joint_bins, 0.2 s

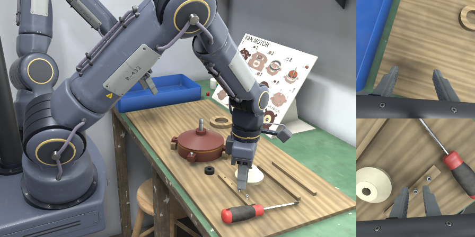R joints 8 39 6 100 145 -44 64, 477 -240 54, 0 0 -100, -68 -74 0, 24. L joints 15 13 5 128 110 -19 58, 436 291 135, 47 7 -88, 15 -99 0, 59. Torso joints 513. Base. Camera 9 -875 568, 38 83 -41, 91 -42 0

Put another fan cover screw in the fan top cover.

127 131 127 129 126 132 130 55 128 128 128 128 128 128 128 138 128 128 128 128
